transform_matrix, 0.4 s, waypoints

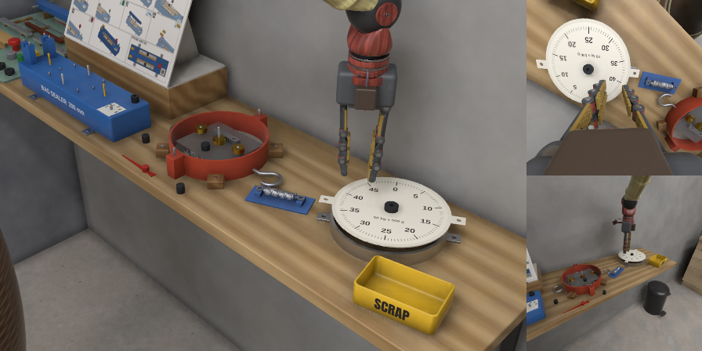R 661 -408 102, 0 0 -100, -46 89 0, 33. Camera -236 -845 723, 68 48 -55, 58 -82 0
matrix: -0.886 -0.463 -0.004 0.661 -0.463 0.886 -0.001 -0.408 0.004 0.001 -1.000 0.102; gripper: 0.033

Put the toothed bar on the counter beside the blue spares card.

matrix: -0.594 -0.805 -0.007 0.681 -0.805 0.594 0.006 -0.254 -0.001 0.009 -1.000 0.102; gripper: 0.021
